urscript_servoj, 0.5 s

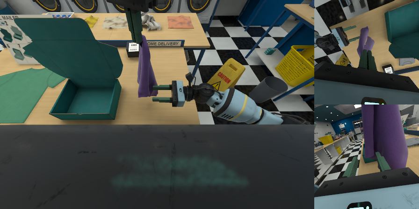R joints 58 42 -66 109 -41 29 -85, 404 7 184, 3 100 -3, 100 -3 -1, 52. L joints 140 19 -100 88 -59 93 37, 449 57 395, 0 1 -100, 52 86 0, 2. Torso joints 476. Base. Head 0 60. Camera 131 0 560, 50 0 -87, 0 -100 0
servoj([1.0130, 0.7263, -1.1433, 1.9036, -0.7077, 0.5115, -1.4853]) # right
rq_move(133) # right
servoj([2.4519, 0.3235, -1.7411, 1.5394, -1.0211, 1.6245, 0.6397]) # left
rq_move(251) # left
set_torso([0.476])
set_base([0.000, 0.000, 0.0000])
set_head([-0.0013, 1.0486])

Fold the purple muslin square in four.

servoj([1.0472, 0.6680, -1.1867, 1.8870, -0.7458, 0.4616, -1.4487]) # right
servoj([2.4518, 0.3239, -1.7408, 1.5398, -1.0211, 1.6243, 0.6388]) # left
rq_move(255) # left
set_base([0.000, 0.000, -0.0001])
